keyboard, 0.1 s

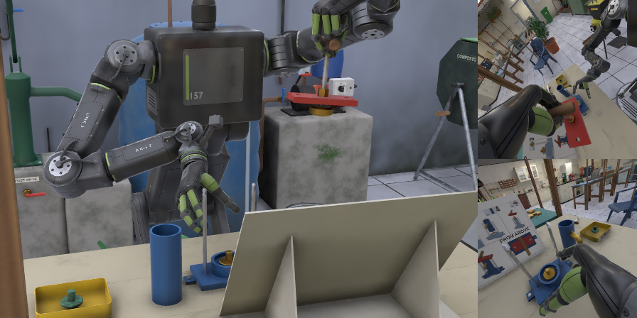R -36 508 1195, 62 65 -44, -58 0 -81, 96, tips 15 -12 123, 23 103 125, 6 104 125, -10 40 66, -21 39 59. L 179 167 1222, -1 100 1, 95 0 33, 0, tips 15 -41 123, 24 -53 124, 5 -50 123, -10 -43 56, -22 -42 51. Base. Camera 612, 0 30 95, 100 -1 0

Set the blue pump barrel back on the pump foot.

R> r1 q1 thumb 0 2 1 index 0 -4 0 middle 0 -4 0
